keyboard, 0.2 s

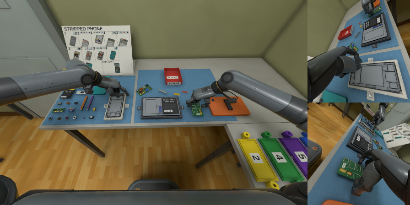R 236 526 391, -1 100 -1, -99 -1 16, 30, tips 17 15 108, 27 78 109, 6 44 75, -13 40 66. L -205 478 415, -5 100 -3, -84 -6 -54, 0, tips 35 -77 95, 30 -110 121, 6 -40 65, -13 -38 59. Base. Head 0 52. Camera 1338, 0 78 62, 100 0 0

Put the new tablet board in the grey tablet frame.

R> f3 s1
